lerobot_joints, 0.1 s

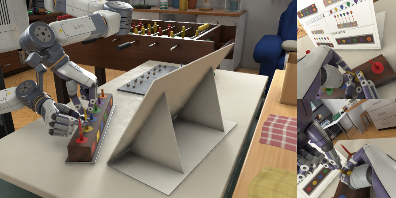R joints -3 0 -44 106 -64 -51 141, 510 35 73, 77 57 -27, 60 -80 0, 0, tips 15 37 124, 17 55 126, 7 43 68, -10 40 60, -21 40 55. L joints 77 16 -92 104 47 -111 125, 512 40 110, 0 0 -100, -74 -67 0, 0, tips 15 -39 125, 16 -55 125, 7 -45 64, -10 -43 57, -22 -41 52. Torso joints 657. Base. Camera 1098 -397 448, -58 71 -40, 78 63 0
{"right_j1.pos": -3.5, "right_j2.pos": 0.0, "right_j3.pos": -43.6, "right_j4.pos": 106.1, "right_j5.pos": -63.5, "right_j6.pos": -51.2, "right_j7.pos": 141.1, "right_grip.pos": 0, "right_thumb_x.pos": 15.3, "right_thumb_y.pos": 36.6, "right_thumb_z.pos": 124.4, "right_index_x.pos": 16.7, "right_index_y.pos": 54.9, "right_index_z.pos": 126.1, "right_middle_x.pos": 6.6, "right_middle_y.pos": 43.4, "right_middle_z.pos": 68.1, "right_ring_x.pos": -9.7, "right_ring_y.pos": 39.9, "right_ring_z.pos": 60.2, "right_little_x.pos": -20.9, "right_little_y.pos": 40.3, "right_little_z.pos": 54.8, "left_j1.pos": 77.0, "left_j2.pos": 16.1, "left_j3.pos": -91.9, "left_j4.pos": 103.7, "left_j5.pos": 47.0, "left_j6.pos": -110.7, "left_j7.pos": 125.0, "left_grip.pos": 0, "left_thumb_x.pos": 15.0, "left_thumb_y.pos": -39.4, "left_thumb_z.pos": 124.5, "left_index_x.pos": 16.3, "left_index_y.pos": -55.1, "left_index_z.pos": 125.3, "left_middle_x.pos": 6.6, "left_middle_y.pos": -44.9, "left_middle_z.pos": 64.1, "left_ring_x.pos": -10.1, "left_ring_y.pos": -42.7, "left_ring_z.pos": 57.1, "left_little_x.pos": -21.8, "left_little_y.pos": -41.5, "left_little_z.pos": 51.9, "t1.pos": 656.9, "forward.pos": 0.0, "left.pos": 0.0, "turn_left.pos": 0.0}

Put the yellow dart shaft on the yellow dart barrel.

{"right_j1.pos": -3.5, "right_j2.pos": 0.1, "right_j3.pos": -43.6, "right_j4.pos": 106.1, "right_j5.pos": -63.5, "right_j6.pos": -51.2, "right_j7.pos": 141.1, "right_grip.pos": 0, "right_thumb_x.pos": 16.0, "right_thumb_y.pos": 43.1, "right_thumb_z.pos": 121.8, "right_index_x.pos": 18.0, "right_index_y.pos": 45.6, "right_index_z.pos": 123.0, "right_middle_x.pos": 6.6, "right_middle_y.pos": 43.4, "right_middle_z.pos": 65.5, "right_ring_x.pos": -9.8, "right_ring_y.pos": 40.4, "right_ring_z.pos": 58.5, "right_little_x.pos": -20.9, "right_little_y.pos": 39.9, "right_little_z.pos": 53.1, "left_j1.pos": 77.0, "left_j2.pos": 16.1, "left_j3.pos": -91.9, "left_j4.pos": 103.6, "left_j5.pos": 47.0, "left_j6.pos": -110.6, "left_j7.pos": 124.9, "left_grip.pos": 0, "left_thumb_x.pos": 15.9, "left_thumb_y.pos": -46.0, "left_thumb_z.pos": 122.3, "left_index_x.pos": 17.3, "left_index_y.pos": -48.8, "left_index_z.pos": 123.1, "left_middle_x.pos": 6.6, "left_middle_y.pos": -44.9, "left_middle_z.pos": 64.0, "left_ring_x.pos": -10.2, "left_ring_y.pos": -42.9, "left_ring_z.pos": 57.0, "left_little_x.pos": -21.4, "left_little_y.pos": -41.5, "left_little_z.pos": 51.8, "t1.pos": 656.8, "forward.pos": 0.0, "left.pos": 0.0, "turn_left.pos": 0.0}
